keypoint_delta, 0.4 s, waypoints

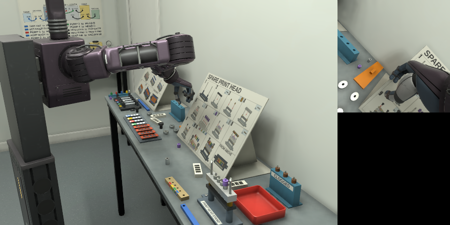R 52 403 1316, 7 100 1, 90 -7 43, 27, tips 12 19 104, 20 59 105, 5 59 105, -8 33 56, -18 33 50. Base. Camera 559, -1 33 95, 100 3 0

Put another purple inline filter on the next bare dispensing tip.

R521610630478499500490505494t500500500i500501500m500501500r500500500l500500500 B500500500
